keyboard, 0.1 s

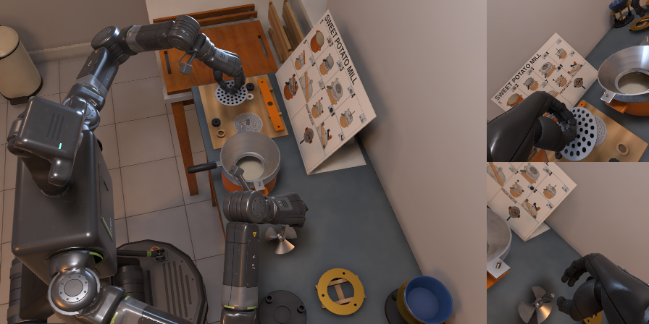R 116 1023 453, 8 100 3, 92 -8 38, 25, tips 15 27 124, 23 66 125, 6 67 125, -10 41 66, -21 39 60. L -29 996 850, 9 100 -1, -99 9 13, 3, tips 15 -37 124, 24 -55 126, 6 -55 125, -10 -42 56, -22 -42 51. Base. Camera 1182, 1 86 52, 100 -1 0

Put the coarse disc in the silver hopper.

L> d6 r4 s22 e1 x3
